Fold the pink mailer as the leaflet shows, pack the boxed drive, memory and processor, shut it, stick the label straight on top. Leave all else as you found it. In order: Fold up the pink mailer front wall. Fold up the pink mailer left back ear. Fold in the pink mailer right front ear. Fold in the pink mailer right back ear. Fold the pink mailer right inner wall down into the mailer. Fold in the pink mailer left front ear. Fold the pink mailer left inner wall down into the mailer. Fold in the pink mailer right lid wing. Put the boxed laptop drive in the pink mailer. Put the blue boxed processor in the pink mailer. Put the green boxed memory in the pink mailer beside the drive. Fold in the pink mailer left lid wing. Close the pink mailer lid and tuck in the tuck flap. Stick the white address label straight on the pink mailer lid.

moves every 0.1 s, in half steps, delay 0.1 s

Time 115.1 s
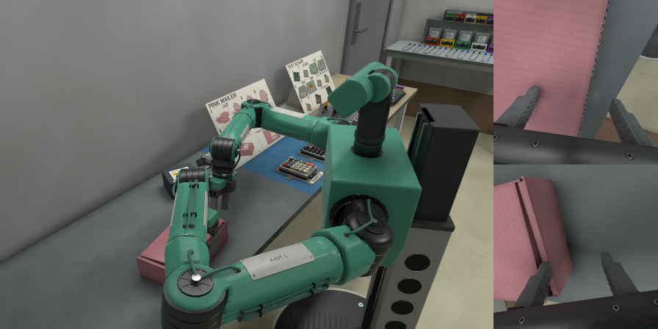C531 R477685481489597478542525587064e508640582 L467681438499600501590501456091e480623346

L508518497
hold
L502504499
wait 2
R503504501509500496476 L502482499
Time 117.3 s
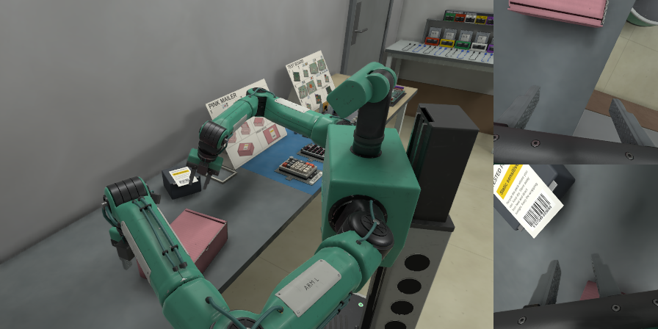C531 R456676510469594512593533486040e513630587 L442660395500600500590500456090e500622323

R468496548500564507500 L501500502
R472498541501562509500
R477498535501562509500
R485498527500564507500e484480477
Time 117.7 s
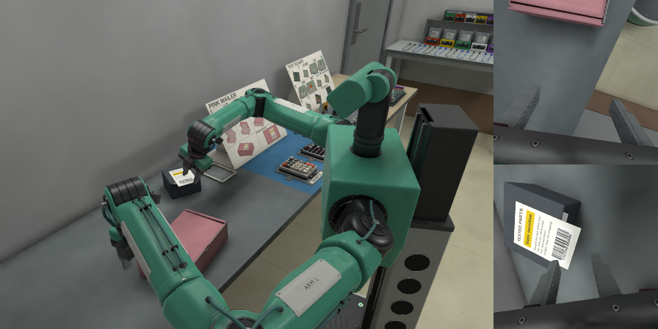C531 R449675520472593526574538444040e511630585 L442660395500600500590500456090e500622323

R489498519500560507500e486458476
R494496509502536506500e490466482
Re497484492
hold
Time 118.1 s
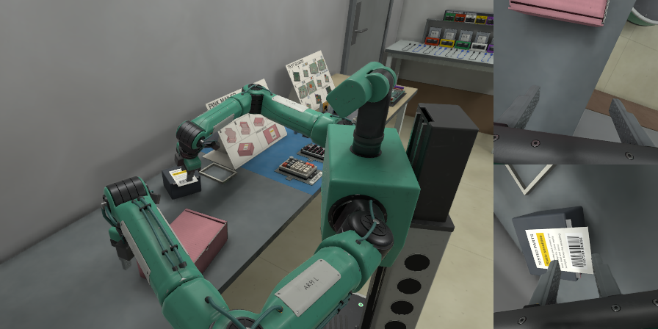C531 R446675524480591536544541420040e509624581 L442660394500600500590500456090e500622323

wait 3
L503498501
hold
hold
R504518502500502500500
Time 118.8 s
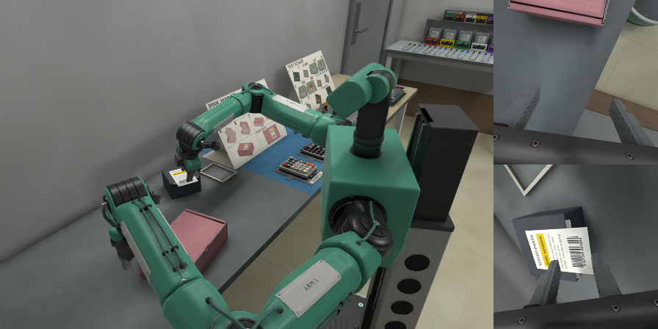C531 R446675524480591536544541420040e509623581 L442661394500600500590500456090e500622323

R504538502
R502542503 L503498501
R501534504
R497520509
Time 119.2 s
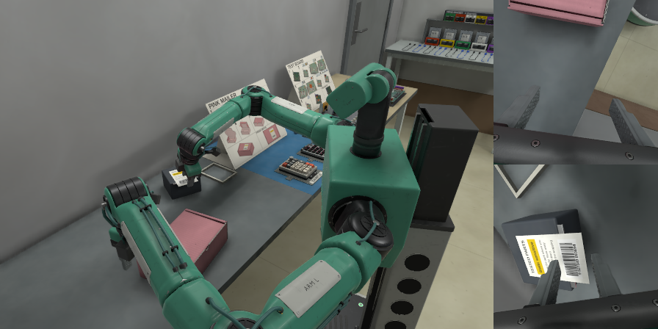C531 R446681524481591536543541420040e508627581 L442661394500600500590500456090e500622323

R494504516
R496492515
R497484509
R498480508
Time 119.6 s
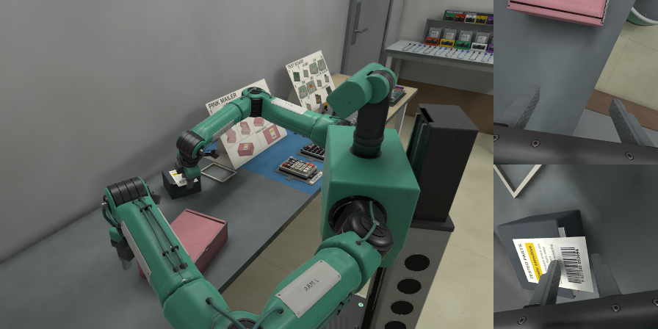C531 R445684527481591536543541420040e509628582 L442660394500600500590500456090e500622323

R497480509
R495486513
R495490513
R498494508
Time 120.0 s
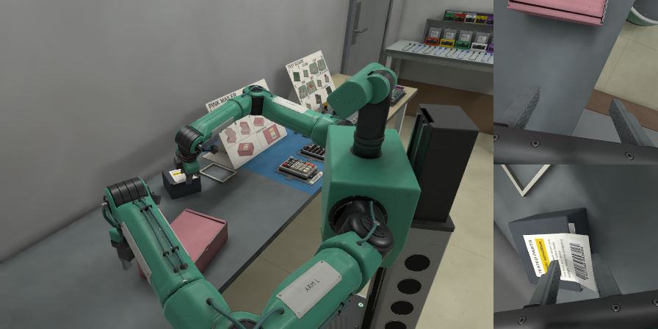C531 R444680528481591536543541420040e510626583 L442660394500600500590500456090e500622323

hold
hold
hold
R504498499498502501460
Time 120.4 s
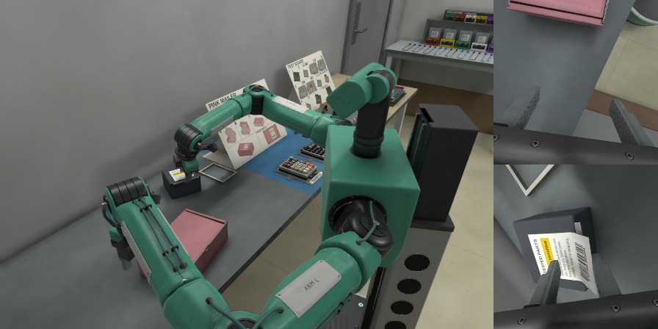C531 R443680530481591536543541420040e510626583 L442660394500600500590500456090e500622323

R503496498
R503494498500500500500
hold
hold
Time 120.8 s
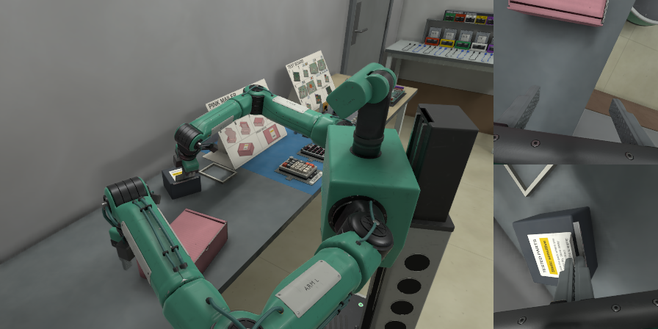C531 R444679529481591536543541419000e510626583 L442660394500600500590500456090e500622323

hold
R499486506
R496472512
R491464523
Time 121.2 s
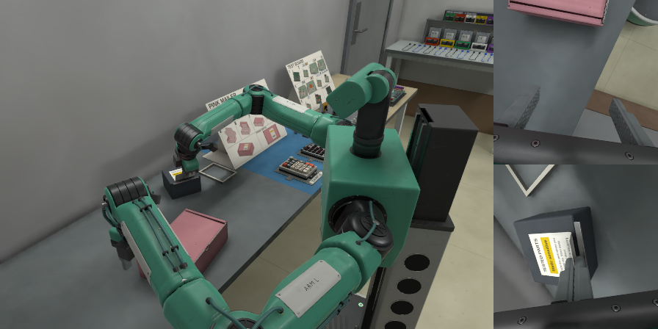C531 R444678529481591536543541419000e510625583 L442660394500600500590500456090e500622323

R488462525501500502500
R488456525
R489452527504500502500
R489452529
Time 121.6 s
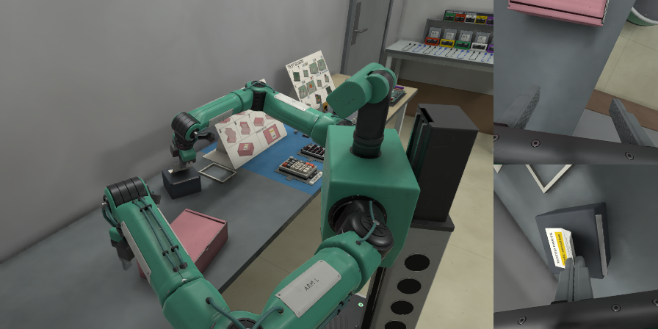C531 R441670534480591536543541420000e512622584 L442660394500600500590500456090e500622323

R487452528504500502500
R491446523511500505500e503466493
R495444511514498507500e504442485
R505464482513492508500e500454483
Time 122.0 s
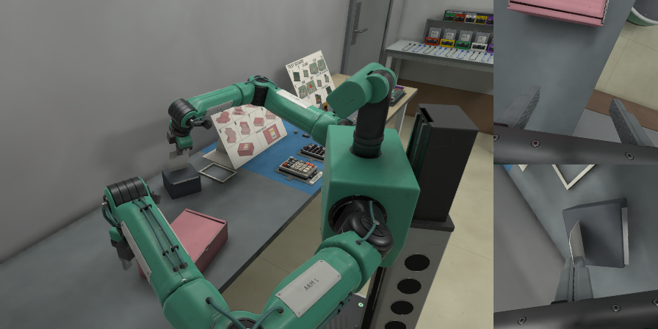C531 R438659540478589541542546422000e513616584 L442660394500600500590500456090e500622323

R511488456508486509500e492480481
R516500434507482507500
R519502417507482507500
R522502403506482508500
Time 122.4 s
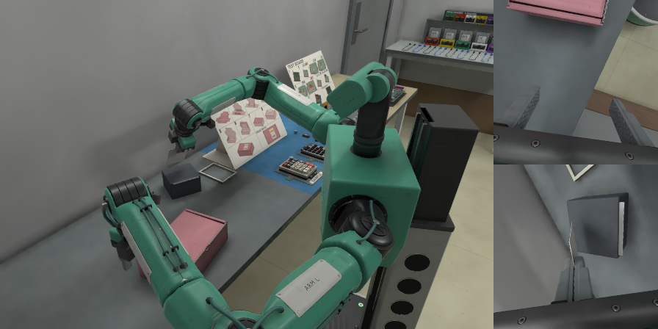C531 R440655531469584545546554430000e512609580 L442661394500600500590500456090e500622323

R524504397506482508500e466486443
R524504397507482507500e472460430
R524502397507482507500e472464427
R525500398506482508500e471482428
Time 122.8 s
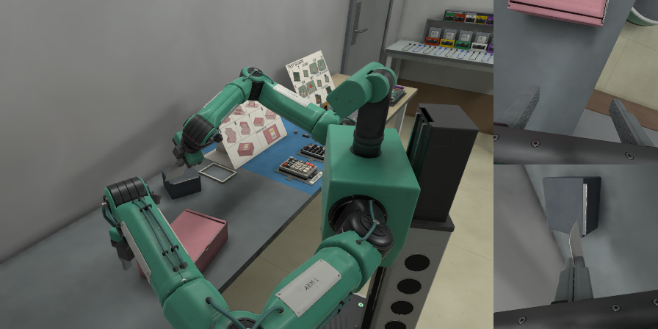C531 R444656509458579544551561440000e506604568 L442661394500600500590500456090e500622323

R524504399506482508500e470492426
R522504401507482507500e471492421
R523502398507482507500
R524502397506482506500
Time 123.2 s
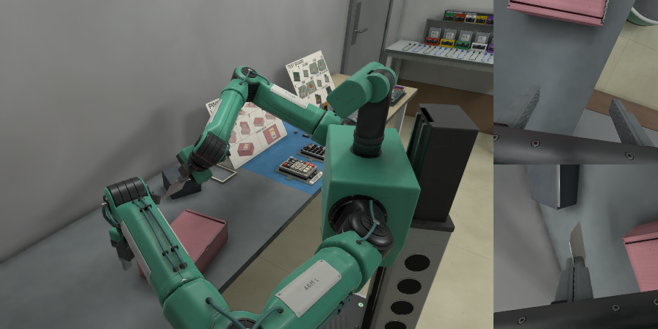C531 R449657486448574542555567451000e500600551 L442660394500600500590500456090e500622323

R524502399504482507500e490480410
R519502414506480508500e503464418
R518500430507480507500e503476433
R515500447507482507500 L502496503
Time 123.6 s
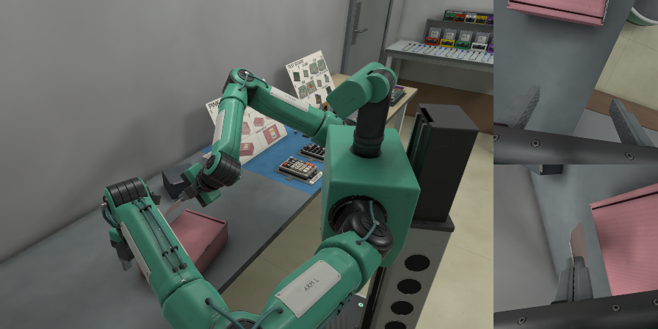C531 R453657464438569538558573463000e497595532 L442661394500600500590500456090e500622323

R510500464504484507500
R505500482503490505500
R504498495501496502500
hold
